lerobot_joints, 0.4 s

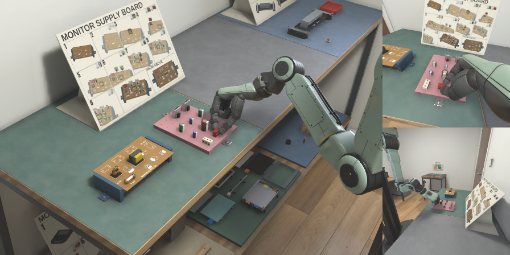R joints 59 -5 117 33 -82 -5, 420 -272 35, 29 35 -89, 76 -65 -1, 0, tips 20 44 148, 22 70 150, 8 53 86, -13 49 76. Torso joints 634. Camera 479 887 876, 2 -81 -59, -100 -6 6
{"j1.pos": 59.3, "j2.pos": -5.1, "j3.pos": 117.1, "j4.pos": 32.6, "j5.pos": -81.8, "j6.pos": -5.2, "grip.pos": 0, "thumb_x.pos": 19.6, "thumb_y.pos": 43.6, "thumb_z.pos": 148.2, "index_x.pos": 21.5, "index_y.pos": 69.7, "index_z.pos": 149.7, "middle_x.pos": 7.9, "middle_y.pos": 52.8, "middle_z.pos": 86.1, "ring_x.pos": -13.3, "ring_y.pos": 48.5, "ring_z.pos": 76.1, "t1.pos": 634.3}

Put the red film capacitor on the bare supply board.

{"j1.pos": 58.9, "j2.pos": -4.0, "j3.pos": 120.8, "j4.pos": 32.0, "j5.pos": -85.6, "j6.pos": -2.2, "grip.pos": 0, "thumb_x.pos": 20.6, "thumb_y.pos": 56.0, "thumb_z.pos": 144.4, "index_x.pos": 23.5, "index_y.pos": 58.8, "index_z.pos": 145.8, "middle_x.pos": 8.0, "middle_y.pos": 52.9, "middle_z.pos": 80.0, "ring_x.pos": -13.3, "ring_y.pos": 49.6, "ring_z.pos": 71.2, "t1.pos": 634.4}
